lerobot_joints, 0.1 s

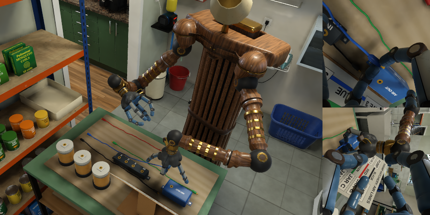R joints 52 35 -58 120 97 -85 3, 562 -32 354, -5 93 -35, 69 29 66, 56, tips 0 -37 179, 38 0 179, 0 38 179, -38 0 179. L joints 53 71 -101 118 69 -87 83, 569 175 102, 1 -4 -100, -96 -28 0, 7, tips 0 22 162, 122 0 174, 0 -4 162, -130 0 171. Torso joints 439. Base. Camera 1339 731 1364, -58 -50 -65, -71 69 11
{"right_j1.pos": 52.4, "right_j2.pos": 34.9, "right_j3.pos": -57.8, "right_j4.pos": 119.8, "right_j5.pos": 97.3, "right_j6.pos": -85.5, "right_j7.pos": 3.3, "right_grip.pos": 29, "right_thumb_x.pos": 0.0, "right_thumb_y.pos": -37.5, "right_thumb_z.pos": 178.8, "right_index_x.pos": 37.7, "right_index_y.pos": 0.0, "right_index_z.pos": 178.7, "right_middle_x.pos": 0.0, "right_middle_y.pos": 38.1, "right_middle_z.pos": 178.7, "right_ring_x.pos": -37.6, "right_ring_y.pos": 0.0, "right_ring_z.pos": 179.0, "left_j1.pos": 52.8, "left_j2.pos": 71.1, "left_j3.pos": -101.0, "left_j4.pos": 118.1, "left_j5.pos": 68.6, "left_j6.pos": -87.3, "left_j7.pos": 83.5, "left_grip.pos": 4, "left_thumb_x.pos": 0.0, "left_thumb_y.pos": 22.3, "left_thumb_z.pos": 161.5, "left_index_x.pos": 122.3, "left_index_y.pos": 0.0, "left_index_z.pos": 173.6, "left_middle_x.pos": 0.2, "left_middle_y.pos": -4.1, "left_middle_z.pos": 161.7, "left_ring_x.pos": -129.6, "left_ring_y.pos": 0.1, "left_ring_z.pos": 170.7, "t1.pos": 439.5, "forward.pos": 0.0, "left.pos": 0.0, "turn_left.pos": 0.0}

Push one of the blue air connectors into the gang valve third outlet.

{"right_j1.pos": 52.4, "right_j2.pos": 34.9, "right_j3.pos": -57.8, "right_j4.pos": 119.8, "right_j5.pos": 97.3, "right_j6.pos": -85.5, "right_j7.pos": 3.4, "right_grip.pos": 29, "right_thumb_x.pos": 0.0, "right_thumb_y.pos": -37.6, "right_thumb_z.pos": 178.8, "right_index_x.pos": 37.8, "right_index_y.pos": 0.0, "right_index_z.pos": 178.7, "right_middle_x.pos": 0.0, "right_middle_y.pos": 38.2, "right_middle_z.pos": 178.6, "right_ring_x.pos": -37.7, "right_ring_y.pos": 0.0, "right_ring_z.pos": 179.0, "left_j1.pos": 55.3, "left_j2.pos": 72.1, "left_j3.pos": -95.7, "left_j4.pos": 120.8, "left_j5.pos": 74.0, "left_j6.pos": -87.8, "left_j7.pos": 80.1, "left_grip.pos": 0, "left_thumb_x.pos": 0.0, "left_thumb_y.pos": 16.6, "left_thumb_z.pos": 158.3, "left_index_x.pos": 115.3, "left_index_y.pos": 0.0, "left_index_z.pos": 176.6, "left_middle_x.pos": 0.0, "left_middle_y.pos": 6.2, "left_middle_z.pos": 153.2, "left_ring_x.pos": -129.3, "left_ring_y.pos": 0.0, "left_ring_z.pos": 171.0, "t1.pos": 439.6, "forward.pos": 0.1, "left.pos": 0.2, "turn_left.pos": 0.0}
